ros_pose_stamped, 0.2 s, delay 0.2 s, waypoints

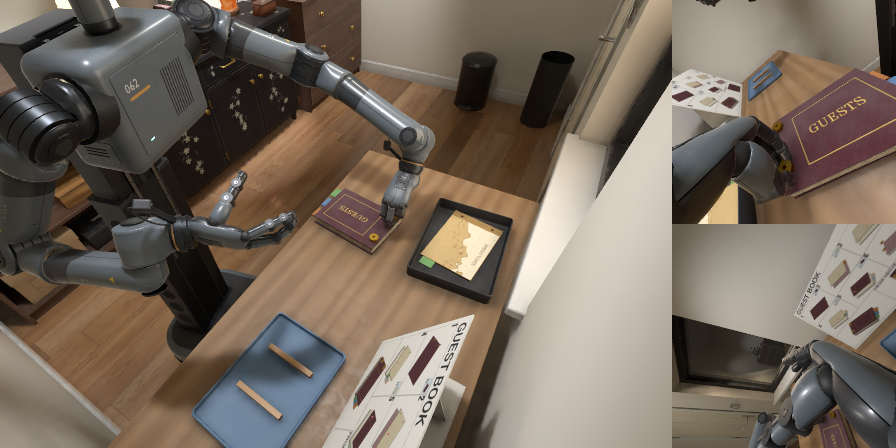R 430 -171 363, 41 89 21, 87 -32 -38, 96, tips 17 -13 122, 29 106 123, 6 107 125, -18 107 121. L 612 151 46, 1 1 -100, 23 97 1, 14, tips 16 -34 122, 25 -64 124, 6 -64 124, -14 -42 56. Camera 716 -585 812, -24 64 -73, 95 30 -5
right_pose: {position: {x: 0.4299, y: -0.1706, z: 0.3635}, orientation: {x: -0.587, y: -0.229, z: -0.560, w: 0.538}}
right_gripper: {position: 0.0960}
right_thumb: {thumb_x: 0.0168, thumb_y: -0.0127, thumb_z: 0.1219}
right_index: {index_x: 0.0291, index_y: 0.1060, index_z: 0.1235}
right_middle: {middle_x: 0.0056, middle_y: 0.1070, middle_z: 0.1246}
right_ring: {ring_x: -0.0180, ring_y: 0.1068, ring_z: 0.1211}
left_pose: {position: {x: 0.6118, y: 0.1512, z: 0.0461}, orientation: {x: 0.117, y: 0.993, z: 0.004, w: 0.006}}
left_gripper: {position: 0.0136}
left_thumb: {thumb_x: 0.0161, thumb_y: -0.0342, thumb_z: 0.1221}
left_index: {index_x: 0.0251, index_y: -0.0642, index_z: 0.1238}
left_middle: {middle_x: 0.0056, middle_y: -0.0644, middle_z: 0.1241}
left_ring: {ring_x: -0.0135, ring_y: -0.0424, ring_z: 0.0565}

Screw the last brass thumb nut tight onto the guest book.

right_pose: {position: {x: 0.4296, y: -0.1710, z: 0.3635}, orientation: {x: -0.587, y: -0.228, z: -0.560, w: 0.538}}
left_pose: {position: {x: 0.6121, y: 0.1504, z: 0.0484}, orientation: {x: 0.125, y: 0.992, z: 0.004, w: 0.006}}
left_gripper: {position: 0.0184}
left_thumb: {thumb_x: 0.0155, thumb_y: -0.0317, thumb_z: 0.1223}
left_index: {index_x: 0.0252, index_y: -0.0675, index_z: 0.1240}
left_middle: {middle_x: 0.0056, middle_y: -0.0676, middle_z: 0.1244}
left_ring: {ring_x: -0.0134, ring_y: -0.0424, ring_z: 0.0564}
